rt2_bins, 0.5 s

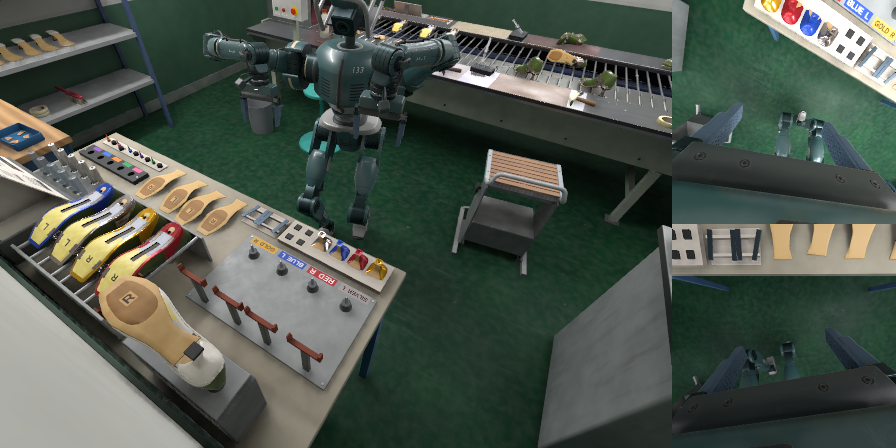R 422 -199 1041, 18 1 -98, 0 -100 -1, 110. L 535 230 1128, 0 0 -100, 0 -100 0, 110. Base. Camera 1341 356 1620, -66 -19 -72, -31 95 3

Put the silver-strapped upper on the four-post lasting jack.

0 128 128 128 128 128 128 0 128 128 128 128 128 128 0 242 168 125
